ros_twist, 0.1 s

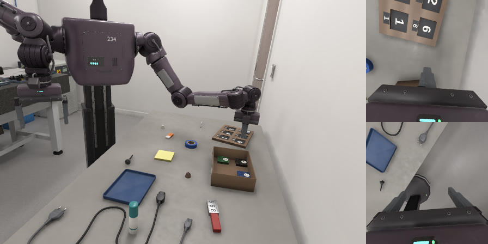R 377 -234 229, 0 0 -100, 0 -100 0, 110. L 453 576 95, 0 0 -100, 72 69 1, 0. Base. Camera 1181 -187 530, -81 47 -36, 47 88 8

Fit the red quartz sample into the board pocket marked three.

right_twist: {linear: {x: 0.000, y: 0.000, z: 0.000}, angular: {x: 0.00, y: 0.00, z: 0.00}}
right_gripper: {position: 0.110}
left_twist: {linear: {x: 0.151, y: -0.168, z: 0.012}, angular: {x: 0.05, y: 0.05, z: 0.13}}
left_gripper: {position: 0.001}
cmd_vel: {linear: {x: 0.000, y: 0.000}, angular: {z: 0.00}}
